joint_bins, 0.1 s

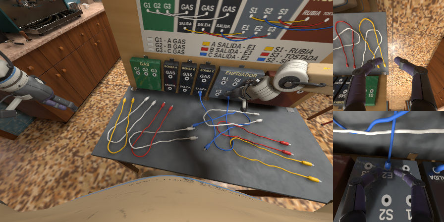R joints 98 51 -117 103 -46 -31 51, 525 -365 109, 60 -8 -80, 13 99 0, 26, tips 0 -21 145, 0 21 146. L joints 145 60 -127 130 -76 17 55, 338 363 244, 20 -4 -98, 17 99 0, 27, tips 0 22 146, 0 -22 147. Torso joints 529. Base. Head 0 54. Camera 92 0 569, 58 0 -81, 0 -100 0

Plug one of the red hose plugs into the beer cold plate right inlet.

128 128 128 129 128 127 128 54 128 128 128 128 128 128 128 128 128 128 128 128 128 55 128 128 128 128 128 128 128 128 128 128 128 128
